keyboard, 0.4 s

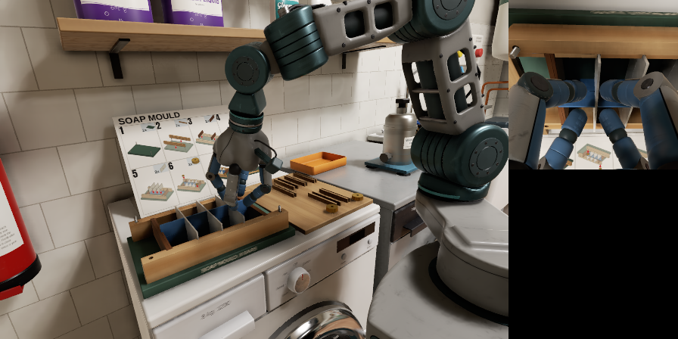R -51 221 516, -19 95 26, -95 -24 18, 27, tips 0 -23 157, 23 0 158, 0 23 158, -23 0 158. Base. Camera 327, -2 30 95, 100 7 0

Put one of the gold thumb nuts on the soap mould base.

> d61 r12 w24 k4 q9 j3 x1
